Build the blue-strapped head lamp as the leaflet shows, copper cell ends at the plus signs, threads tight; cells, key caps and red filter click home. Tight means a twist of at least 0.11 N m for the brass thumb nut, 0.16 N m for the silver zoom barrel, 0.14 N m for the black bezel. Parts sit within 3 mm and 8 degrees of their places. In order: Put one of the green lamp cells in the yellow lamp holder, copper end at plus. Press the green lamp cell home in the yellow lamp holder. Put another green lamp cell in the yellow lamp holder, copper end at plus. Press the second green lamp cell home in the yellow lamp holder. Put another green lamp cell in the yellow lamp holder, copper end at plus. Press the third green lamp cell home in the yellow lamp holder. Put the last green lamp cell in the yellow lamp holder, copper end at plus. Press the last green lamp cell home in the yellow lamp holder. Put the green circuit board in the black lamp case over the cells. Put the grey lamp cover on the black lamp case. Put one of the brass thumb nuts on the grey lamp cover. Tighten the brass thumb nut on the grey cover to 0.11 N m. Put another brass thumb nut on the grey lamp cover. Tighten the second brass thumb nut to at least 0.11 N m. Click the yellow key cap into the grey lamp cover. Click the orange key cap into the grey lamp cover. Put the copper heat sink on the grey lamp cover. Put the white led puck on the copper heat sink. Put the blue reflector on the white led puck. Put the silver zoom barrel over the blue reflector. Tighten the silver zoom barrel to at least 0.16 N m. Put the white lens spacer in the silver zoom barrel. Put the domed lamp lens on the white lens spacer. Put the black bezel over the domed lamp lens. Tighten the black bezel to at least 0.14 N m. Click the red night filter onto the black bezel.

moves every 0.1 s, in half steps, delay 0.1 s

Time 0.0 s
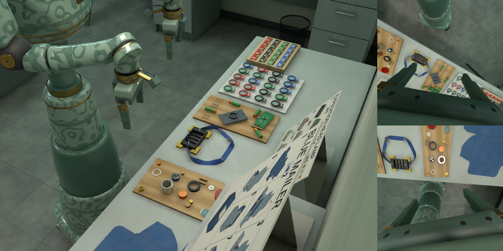C543 R457683461499600499478499402110e385630463 L484682549499600500522500598110e419629579

hold
Le509500518
Le524500543
Le534496559
Le541490563
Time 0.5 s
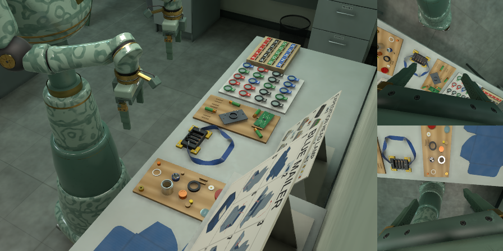C543 R457684461499600499478499402110e385631463 L484682549500600501521500598110e423628587

L500498500e545484563
Le548478559
Le550474555
Le553468552
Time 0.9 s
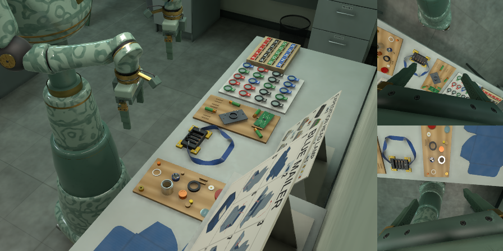C543 R457684461499600499478499402110e385630463 L484682549500600501521499598110e434624600

Le553464546
Le554460540
Le554456534
Le552454527
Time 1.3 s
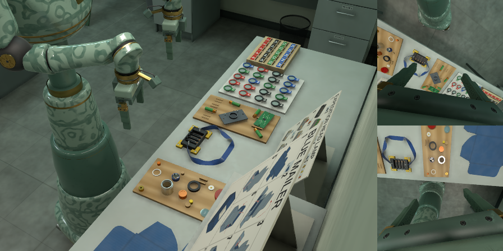C543 R457684461499600499478499402110e385631463 L484682549500600501522500598110e445616608

L500498500e550454522
Re499496477 L501498503e536466513
R499498502e502488442 Le515484507
Re505482424
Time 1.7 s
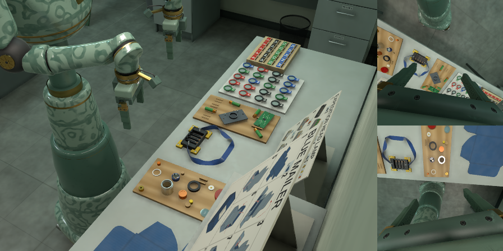C543 R457683462499600499478499402110e385629457 L484682549499600500521500598110e453609611

Re510478421
Re516472423
R499498502e521466427 L500500500
Re524462430
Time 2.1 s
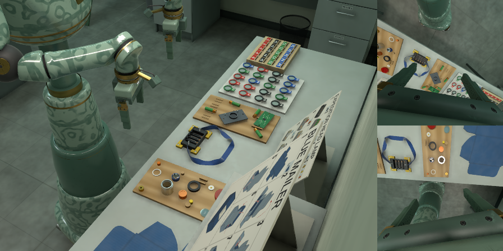C543 R457683461499600499478498402110e388624441 L484682549499600500521500598110e453609611

Re529460436
Re531458443
Re533456448
Re535454455
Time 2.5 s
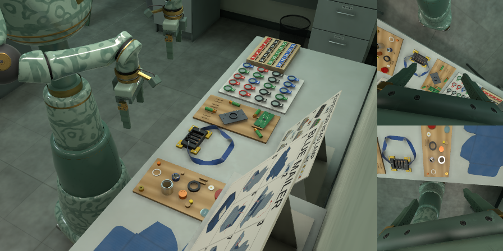C543 R457683461500600498478498402110e395615428 L484682549499600500521500598110e453609611

R499496502502498501500e534454460 L500496500
R499472502e523462467 L499474502
R498442499 L497444501
R498410499 L498412499
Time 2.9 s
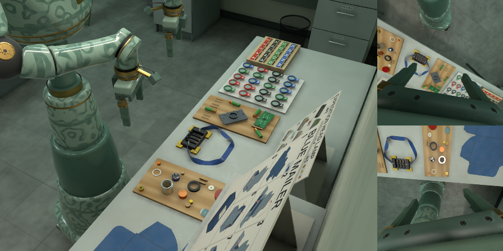C543 R457677461500600499479499402110e400606421 L484676549499600500522500598110e454607613

R500386500 L498388499
R500374500 L498378499
R500374500 L500376500
R500372500e534428467 L499374502
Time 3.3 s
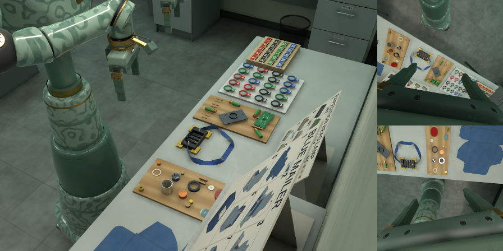C543 R457651461500600499478500402110e403595413 L484650549500600500521500598110e461596617

R500372500e536422472 L499376502
R498372499e534424479 L500378500
R498378499e530426484 L498382499
R500404500 L497406501
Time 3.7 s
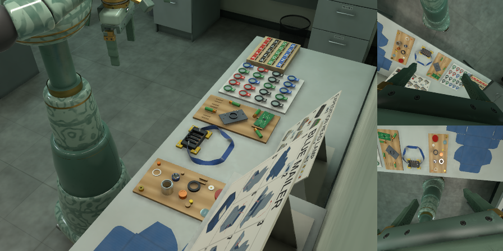C543 R457624461500600500478500402110e410579408 L484624549500600500522500598110e469579619

R500430500 L497432501
R500462500 L498464499
R500488500499500502500
R500498500 L500498500
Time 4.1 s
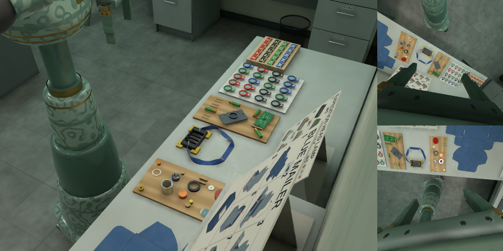C543 R457614461499600500478499402110e412572407 L484615549499600500522500598110e472572619

hold
hold
hold
B501501498
B505506491
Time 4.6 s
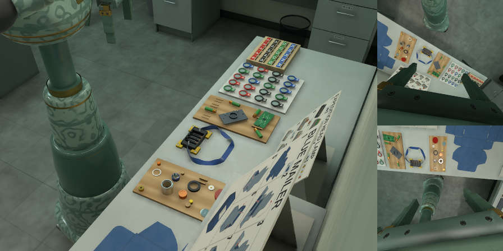C543 R457614461499600499478499402110e412572407 L484614549499600500522500598110e472572619

B510513481
B515520471
B519525463
B523528457
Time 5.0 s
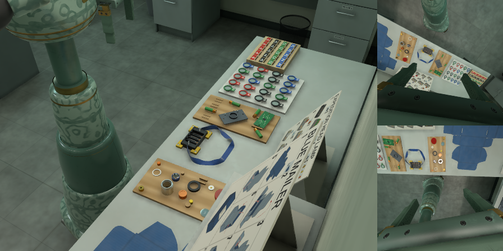C543 R458614462499600500470499405110e409572411 L493614547499600500530500595110e487572617

B525530454
B524530454
B523528456
B521526461
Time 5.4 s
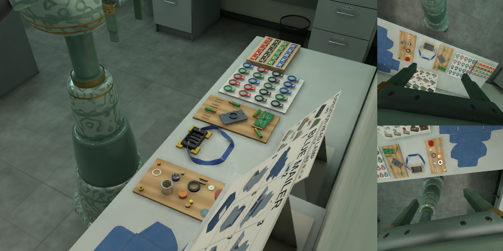C543 R462614462499600500457499410110e406572419 L508615542499600500543500590110e511572612

B516521469
B511514478
B506507489
hold
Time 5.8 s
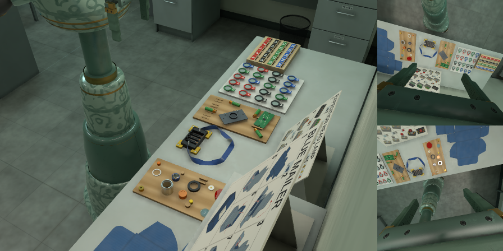C543 R464614462499600500451499413110e404572423 L515615538499600500549500587110e523572608

hold
hold
hold
hold
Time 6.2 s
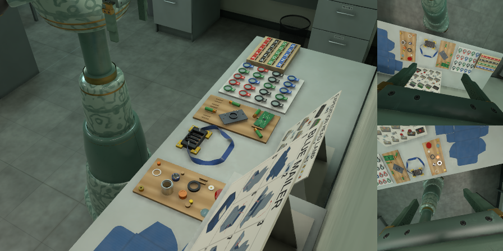C543 R462614462499600500451499413110e404572423 L514614538499600500549500587110e523572608

hold
hold
hold
hold
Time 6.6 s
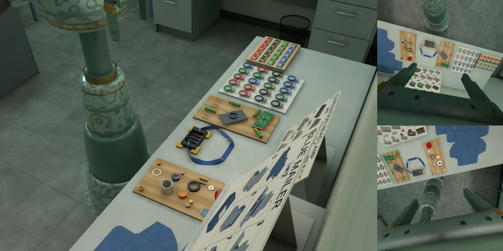C543 R463614462499600500451499413110e404572423 L514615538499600500549500587110e523572608

R499504502 L499504502
R501510503e499498496 L501510503e503494503
R500516500e500498494 L500518500e507492504
R498522499e499506496 L500522500e506500502
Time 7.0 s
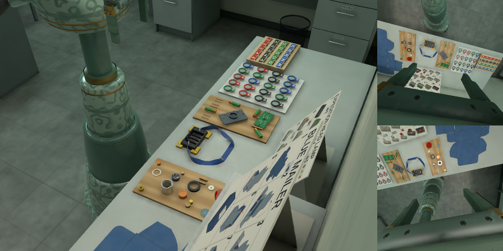C543 R463617462499600500451499413110e404572422 L514617538499600500549500587110e523571609

R498528499e501514496 L500526500e503510503
R500534500e501522498 L500532500e504518501
R500540500e501528498 L499542502e502524501
R499546502e499530497 L499546502e501528503
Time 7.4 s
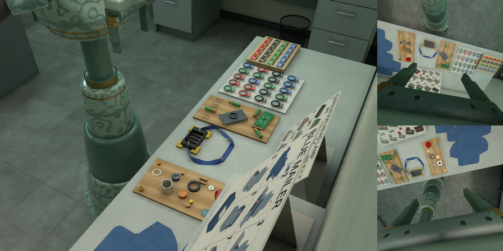C543 R463624462499600500451499413110e404577421 L514625538499600501549500587110e524575609

R500550500e499534497 L500550500e502532501
R498548499e501536498 L498546499e502534501
R498544499e501538498 L498542499e502534501
R499540502e501538498 L499542502e502534501
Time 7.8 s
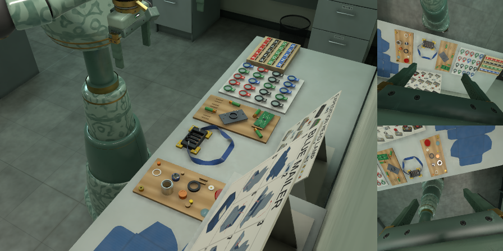C543 R463635462499600500451499413110e404585421 L514635538499600500549500587110e524583609

R499544502e501538498 L500544500e502536501
R499544502e501538498 L498544499e502536501
R500546500e501540498 L500546500e502538501
R500544500e501540498 L500544500e502538501
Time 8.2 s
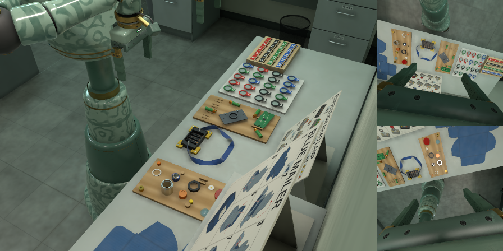C543 R463645462499600500451499413110e404593421 L514646538499600500549500587110e525591609

R498544499e501540498 L499544502e502538501
R497544501e501540498 L497544501e502538501
R499544502e501540498 L500544500e503538499
R500544500e501540498 L500546500e503538499
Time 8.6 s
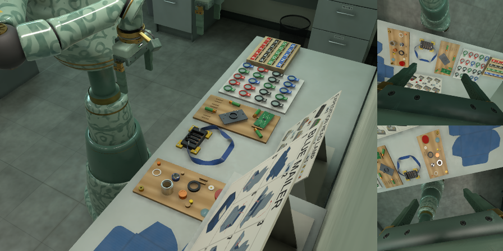C543 R463655462499600500451499413110e404602420 L514655538499600500549500587110e525599609

R500542500e501540498 L500544500e502538501
R500544500e503540499 L499542502e502538501
R498542499e503538499 L499540502e502538501
R497542501e501540498 L500542500e503538499
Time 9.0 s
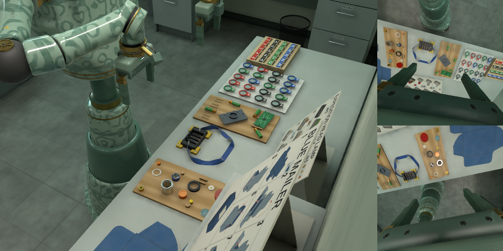C543 R463665462499600500451499413110e405611420 L514665538499600500549500587110e525608609

R499540502e503538499 L498542499e503536499
R500540500e503536499 L498540499e503534499
R500538500e503536499 L500538500e503534499
R500538500e503536499 L499538502e503534499
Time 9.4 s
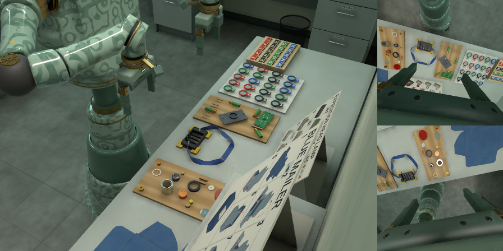C543 R463674462499600500451499413110e405619420 L514674538499600500549500587110e526615609

R500534500e503532497 L499534502e504532499
R498540499e503536497 L500540500e504536499
R497546501e503542497 L500546500e504540499
R499544502e503542497 L500544500e504540499
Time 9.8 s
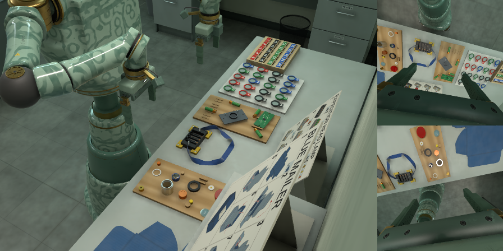C543 R463683462499600500451499413110e405627419 L514684538499600500549500587110e527623609

R500540500e503540497 L500540500e504538499
R500540500e503538497 L499538502e504536499
R500540500e503538497 L497540501e504536499
R500538500e503536497 L498540499e505534497
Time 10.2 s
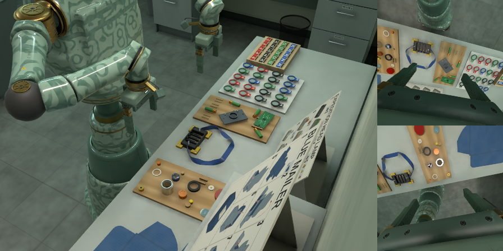C543 R463692462499600500451499413110e406636418 L514693538499600500549500587110e528632609

R498536499e503534497 L500538500e505532497
R498538499e504536495 L500536500e507534498
R499540502e506538495 L499540502e507536498
R499544502e506540495 L499544502e507538498
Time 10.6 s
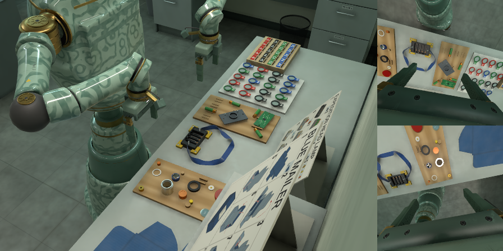C543 R463701462499600500451499413110e407644417 L514701538499600500549500587110e529639608

R500542500e504540495 L500542500e507536498
R500540500e504538495 L498540499e508534496
R498536499e506534495 L498536499e508532496
R497530501e506532494 L499530502e507530498
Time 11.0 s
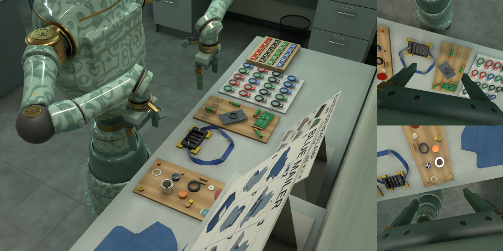C543 R463710462499600500451499413110e408652416 L514710538499600500549500587110e531647608

R499524502e506526495 L499524502e507522498
R500518500e503516497 L500518500
R498510499 L498510499
R497504501
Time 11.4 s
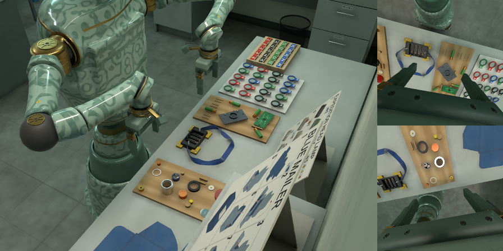C543 R463714462499600500451499413110e408656415 L514714538499600500549500587110e532650607

hold
hold
hold
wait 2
R500508500e503504499 L500508500e501492498
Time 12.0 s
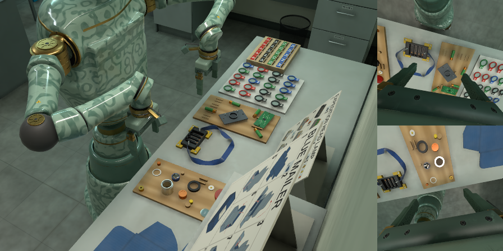C543 R463714462499600500451499413110e408656415 L514714538499600500549500587110e532651607

R500524500e506512495 L500524500e504498495
R500540500e508526494 L500540500e508516494
R501550498e508538494 L502550501e509528492
R500552500e508542494 L502552501e509530492
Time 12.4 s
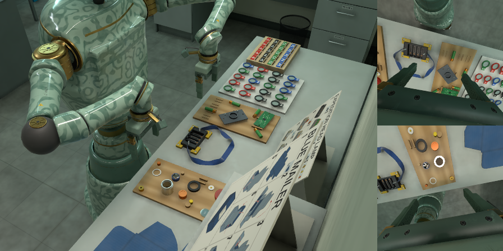C543 R463721462499600500451499413110e410662414 L514721538499600500549500587110e533653606

R497550501e508540494 L499548502e509530492
R498542499e508536494 L497542501e509526492
R500526500e506528494 L498526499e508516494
Re505510497 Le503502497
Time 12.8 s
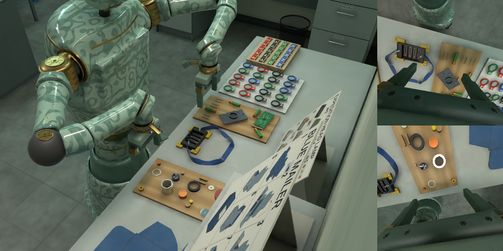C543 R463731462499600500451499413110e411669413 L514732538499600500549500587110e535659605

R497500501
hold
hold
hold
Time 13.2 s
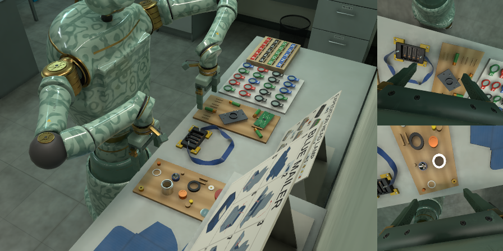C543 R463731462499600500451500413110e411669413 L514732538499600500549500587110e535658605

L507516523500500500460
L512532548500500500460
L516558562500500500460
L518580562500500500460
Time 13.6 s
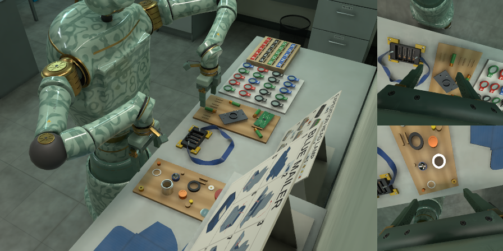C543 R463731462499600500451500413110e411669413 L516737545499600500549500587065e534664613

L511576543500498500471
L505556523
L501530509501500498500
hold
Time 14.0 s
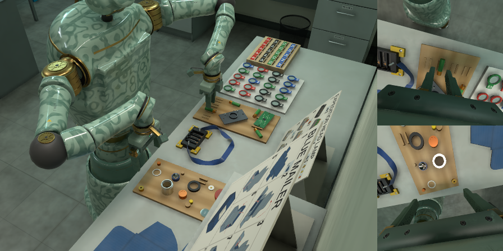C543 R463731462499600500451500413110e411669413 L518751553499600500548500588026e533672619

hold
hold
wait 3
L501514498
L503526499
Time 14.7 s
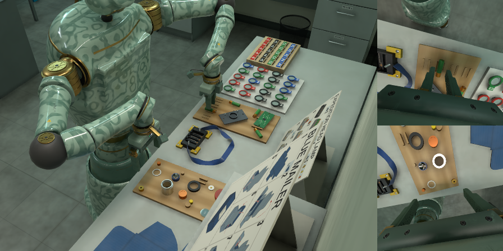C543 R463731462499600500451499413110e411669413 L518752553499600500548500588026e534672618

L500524500
L500516500
L500510500
hold
